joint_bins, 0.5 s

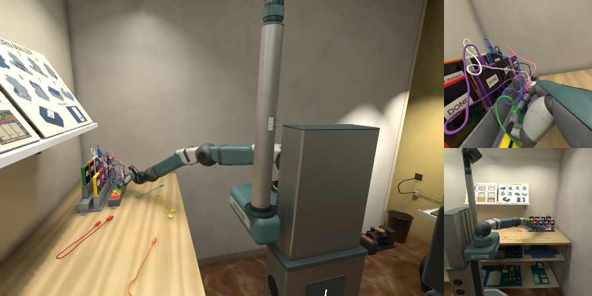R joints -46 88 32 -7 68, 641 662 52, 4 86 -52, 100 -3 4, 4, tips 20 33 106, 18 60 107, 6 45 63. Torso joints 650. Base. Camera -573 438 501, 94 -27 -20, -28 -96 3

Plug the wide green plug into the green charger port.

128 135 119 130 128 0 129 129 128 127 128 129 128 128 128 128 128 128 128
